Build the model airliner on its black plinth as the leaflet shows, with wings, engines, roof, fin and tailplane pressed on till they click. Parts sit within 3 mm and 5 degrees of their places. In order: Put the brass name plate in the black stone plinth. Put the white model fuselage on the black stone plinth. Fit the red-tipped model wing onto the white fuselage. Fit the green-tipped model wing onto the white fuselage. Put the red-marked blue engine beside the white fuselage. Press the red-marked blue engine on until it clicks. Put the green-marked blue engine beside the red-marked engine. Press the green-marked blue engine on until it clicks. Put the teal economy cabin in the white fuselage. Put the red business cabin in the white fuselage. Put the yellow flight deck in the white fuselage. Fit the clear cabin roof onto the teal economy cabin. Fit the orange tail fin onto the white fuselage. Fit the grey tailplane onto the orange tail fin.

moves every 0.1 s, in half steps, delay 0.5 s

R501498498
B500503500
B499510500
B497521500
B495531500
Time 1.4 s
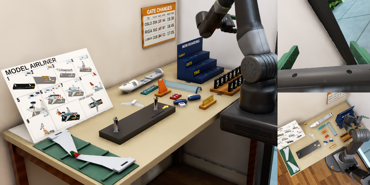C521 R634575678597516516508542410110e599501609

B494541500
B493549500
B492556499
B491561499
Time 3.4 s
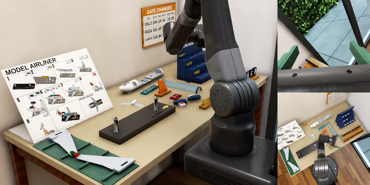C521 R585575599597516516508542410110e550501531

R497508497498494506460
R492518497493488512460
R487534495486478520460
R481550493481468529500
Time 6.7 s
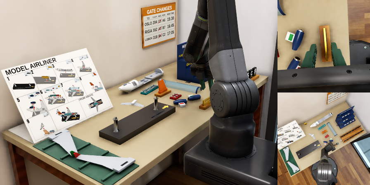C521 R570635592523593527576500435030e557502534

R500500500
R500498500
hold
hold
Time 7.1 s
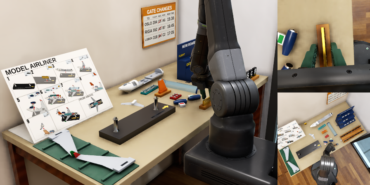C521 R571644592523593527576500435030e558506542

hold
R501498498
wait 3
R501498498500500500470
hold
hold
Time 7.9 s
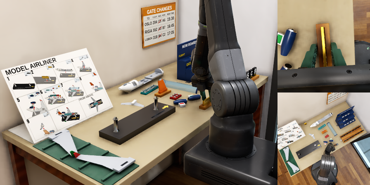C521 R571644592523593527576500435030e558506542

hold
hold
hold
hold
hold
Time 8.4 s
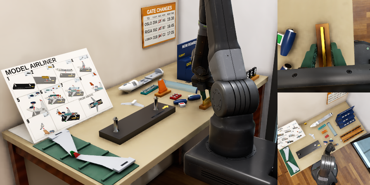C521 R571644592523593527576500435029e558506542

R499494497
R499486497
R496472499
R491458495
R478454485
R457462472
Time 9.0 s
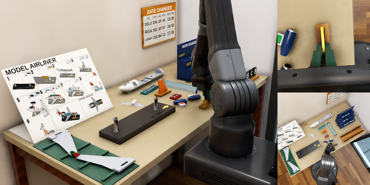C521 R571644592523593527576500435005e558505542

R437474462
R421486454
R412492449
R409496447
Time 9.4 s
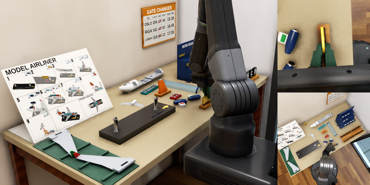C521 R569638592523593527576500435005e556501533

R407496447
R407496447
R407496447
R409498447
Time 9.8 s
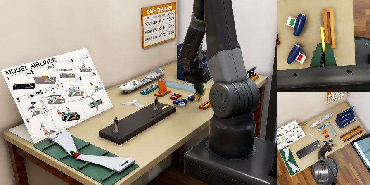C521 R555633584523593527576500435005e550499523

R412500449
R417502453
R429508461
R449516471
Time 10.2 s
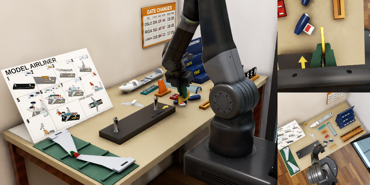C521 R536632573523593528576500435005e542498516

R470520483
R489518494
R498512499
hold
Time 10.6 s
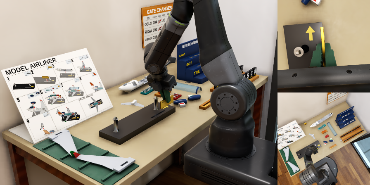C521 R517632563523593528576500436005e534500511

hold
hold
hold
hold
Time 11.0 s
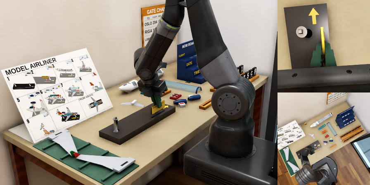C521 R512636560523593527576500435005e529502512

R502500501
hold
hold
R503498499
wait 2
R502502501497500501500
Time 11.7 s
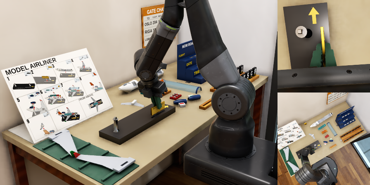C521 R512637560523593527576500435005e529502512

R501506503496500505500
R501508503495500507500
R500508500496500505500
R503508499
R502506501
R502504501501500498500
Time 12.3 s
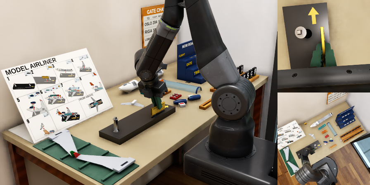C521 R512638560522594526576500435005e529502513

R502504501503500497500
R501506498506500496500
R501510498506500496500
R501510498
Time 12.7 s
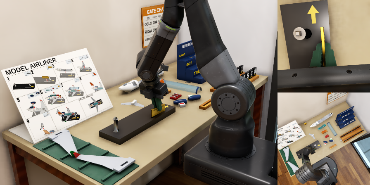C521 R512639560520595524576501436005e528503514

R501508498
hold
hold
R501502498500500500540
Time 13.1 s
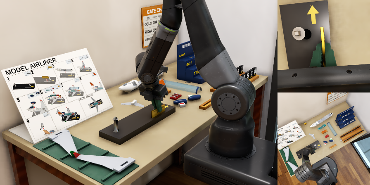C521 R512641560523594527576500435005e525504515

R501502498500500500540
R501502498500500500540
R501502498500500500540
R500502500500500500540
R502498501500500500539
hold
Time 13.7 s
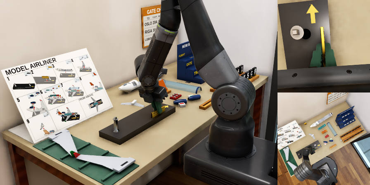C521 R512642560523593527576500435005e524505515

hold
R501498498
R501486498
R500468500
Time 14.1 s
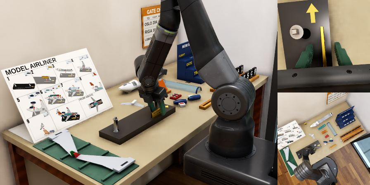C521 R512643560523593527576500435056e524505515

R502440501
R502418501
R502404501
R499402508
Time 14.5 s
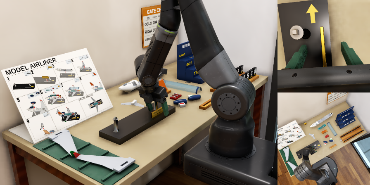C521 R512642560523593527576500435072e525504515

R497424531
R495452556501500498500
R489484583501498496500
R486506601503498497500
